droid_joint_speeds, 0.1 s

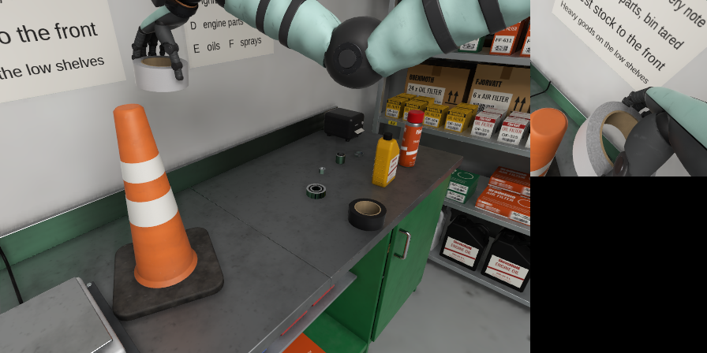R joints -45 54 68 1 -78 -1, 528 545 520, 9 9 -99, 71 70 12, 96, tips 16 -11 123, 26 110 121, 5 111 125, -16 108 121, -40 101 104. Torso joints 596. Base. Camera -230 461 645, 86 -16 -48, -20 -98 -3

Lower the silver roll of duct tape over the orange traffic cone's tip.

[-0.29, 0.21, -0.31, 0.01, -0.01, 0.00, 0.05, 0.000, 0.000, 0.000, 0.000, 0.000, 0.000, 0.000, 0.000, 0.000, 0.000, 0.000, 0.000, 0.000, 0.000, 0.000, 0.000, 0.000, 0.000, 0.00]
